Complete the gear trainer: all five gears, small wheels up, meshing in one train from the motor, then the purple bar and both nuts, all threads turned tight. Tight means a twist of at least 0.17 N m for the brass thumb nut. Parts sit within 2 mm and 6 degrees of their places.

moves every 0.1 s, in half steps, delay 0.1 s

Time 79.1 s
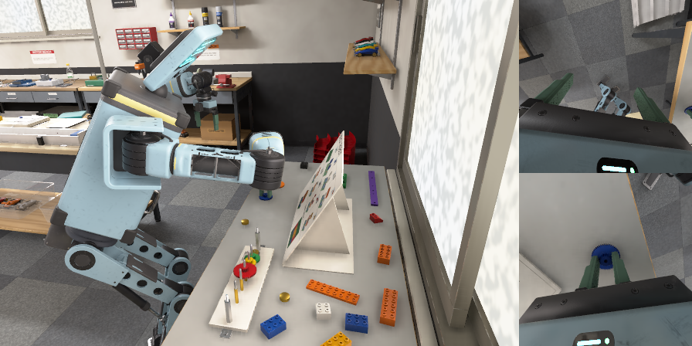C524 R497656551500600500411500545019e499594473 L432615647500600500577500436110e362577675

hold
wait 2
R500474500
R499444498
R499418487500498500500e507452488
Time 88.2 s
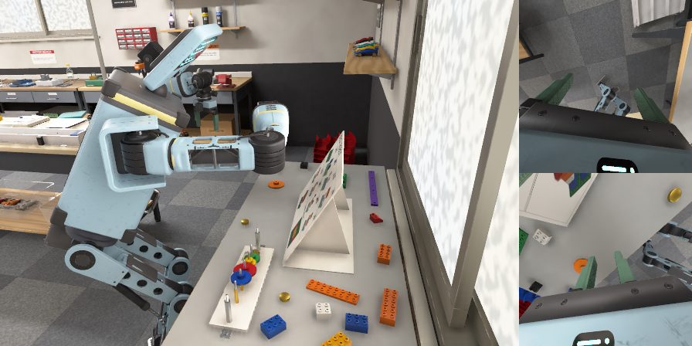C524 R503628550500600499426499433033e501580469 L432615647500600500577500436110e362577675

R520532608502486499500e486512607
R520552597502490499500e479522597
R515566571502494499500e480530568
R510570541502496499500
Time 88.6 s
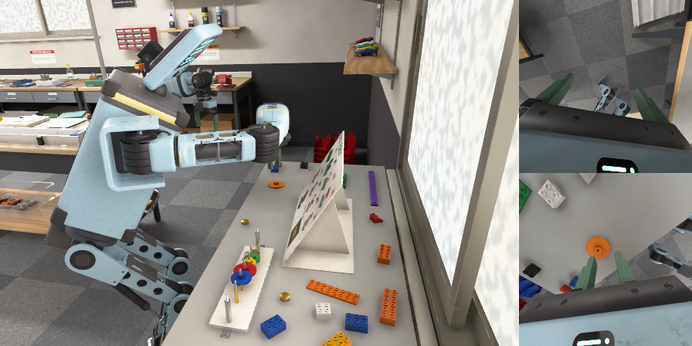C524 R506636573500600499432499426033e498582494 L432615647500600500577500436110e362577675

R508562519
R504546507
R503526501
hold
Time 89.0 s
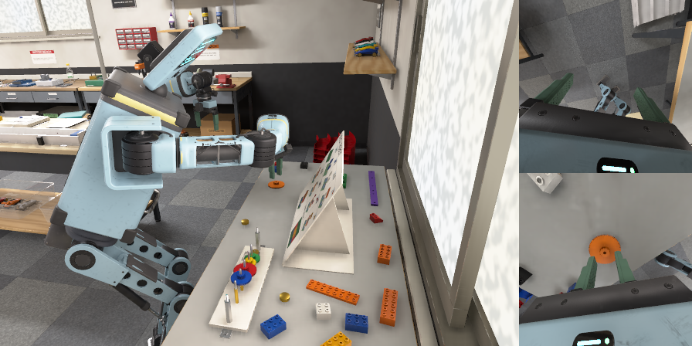C524 R507648577500600500433499426033e495589500 L432615647500600500577500436110e362577675

hold
R500512500
R500522500
R500524500
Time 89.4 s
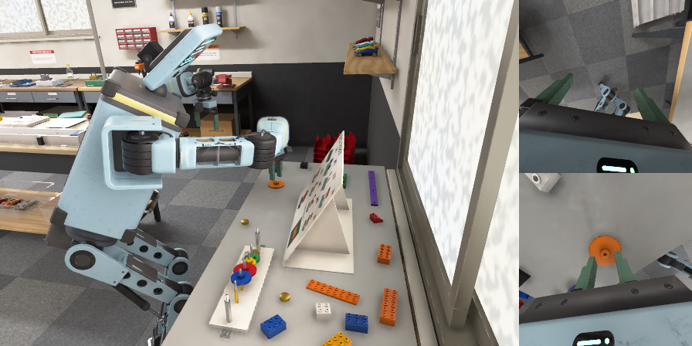C524 R507650577500600500433500426033e495590500 L432615647500600500577500436110e362577675

R501522502
R501520502
R500514500
R500510500
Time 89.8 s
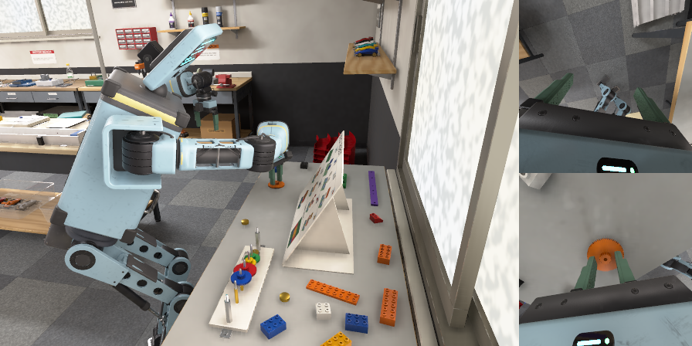C524 R507655577500600500433500426033e494593501 L432615647500600500577500436110e362577675

hold
R502502499
R502500499500500500476
hold
